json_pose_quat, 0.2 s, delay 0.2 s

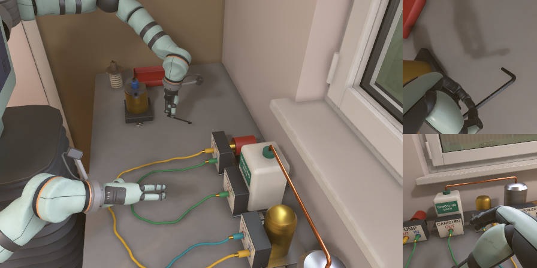R 383 -241 195, 36 70 -61, 89 -45 2, 81, tips 13 -10 103, 18 89 104, 3 90 105. L 497 159 72, -15 -56 -81, 18 -82 54, 0, tips 15 -31 90, 16 -43 92, 6 -37 53. Base. Camera 404 -759 751, 16 76 -63, 98 -20 1
{"right": {"position": [0.383, -0.241, 0.195], "rotation": [0.225, -0.762, -0.476, -0.377], "gripper": 0.081, "thumb": [0.013, -0.010, 0.103], "index": [0.018, 0.089, 0.104], "middle": [0.003, 0.090, 0.105]}, "left": {"position": [0.497, 0.159, 0.072], "rotation": [0.289, 0.950, 0.068, -0.097], "gripper": 0.000, "thumb": [0.015, -0.031, 0.090], "index": [0.016, -0.043, 0.092], "middle": [0.006, -0.037, 0.053]}, "base": [0.000, 0.000, 0.000]}

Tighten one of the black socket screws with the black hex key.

{"right": {"position": [0.383, -0.240, 0.195]}, "left": {"position": [0.488, 0.178, 0.085], "rotation": [0.433, 0.877, 0.125, -0.168], "thumb": [0.016, -0.040, 0.086], "index": [0.018, -0.035, 0.086], "middle": [0.006, -0.038, 0.053]}}
